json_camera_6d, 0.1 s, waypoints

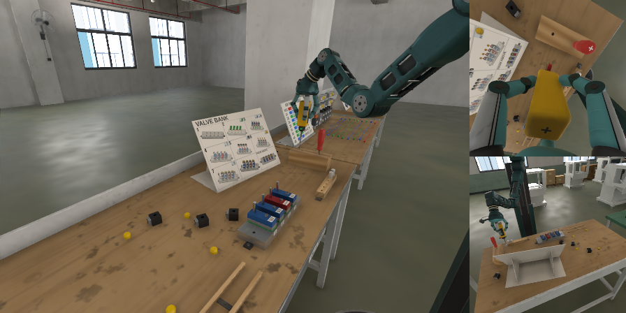R 303 -179 1038, -1 92 39, 74 27 -62, 42, tips 0 -29 152, 26 15 152, -25 15 152. Base. Camera 493, 1 -93 -38
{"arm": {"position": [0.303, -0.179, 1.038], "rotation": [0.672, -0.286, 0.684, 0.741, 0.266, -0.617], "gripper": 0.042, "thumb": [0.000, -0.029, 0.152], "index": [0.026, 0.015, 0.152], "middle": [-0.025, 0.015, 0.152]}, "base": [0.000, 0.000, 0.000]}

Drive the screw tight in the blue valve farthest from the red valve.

{"arm": {"position": [0.266, -0.153, 0.962], "rotation": [0.628, -0.297, 0.720, 0.778, 0.243, -0.579], "gripper": 0.027, "thumb": [0.000, -0.005, 0.142], "index": [-0.004, -0.002, 0.136], "middle": [0.003, 0.001, 0.137]}, "base": [0.000, 0.000, 0.000]}
